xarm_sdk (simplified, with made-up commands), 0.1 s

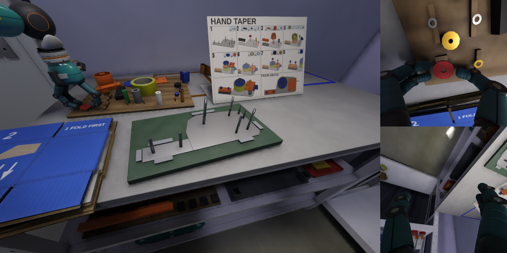R 344 -250 275, 32 -12 -94, 35 94 0, 126, tips 0 -75 146, 12 74 147, -12 74 147. L 357 551 16, 0 -1 -100, 42 -91 1, 42, tips 0 30 129, 12 -30 130, -12 -30 130. Base. Head 28 40. Camera 183 40 254, 68 36 -64, 47 -88 0
right.set_servo_cartesian([343.9, -250.3, 274.7, -179.8, 19.9, 159.6])
right.set_gripper_position(850)
right.move_thumb(0.0, -74.9, 145.6)
right.move_index(11.5, 73.6, 146.7)
right.move_middle(-11.5, 73.6, 146.7)
left.set_servo_cartesian([356.9, 550.6, 16.1, 179.3, 0.1, 25.0])
left.set_gripper_position(286)
left.move_thumb(0.0, 30.0, 129.2)
left.move_index(11.5, -29.6, 130.2)
left.move_middle(-11.5, -29.6, 130.2)
base.move(0.0, 0.0, 0.0)
head.move(27.9, 39.9)

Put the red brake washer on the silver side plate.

right.set_servo_cartesian([343.9, -250.3, 274.6, -179.8, 19.9, 159.6])
left.set_servo_cartesian([357.1, 550.6, 16.2, 179.3, 0.1, 25.0])
left.set_gripper_position(244)
left.move_thumb(0.0, 24.9, 129.3)
left.move_index(11.5, -25.6, 130.2)
left.move_middle(-11.5, -25.6, 130.2)
base.move(-0.2, 0.0, 0.0)
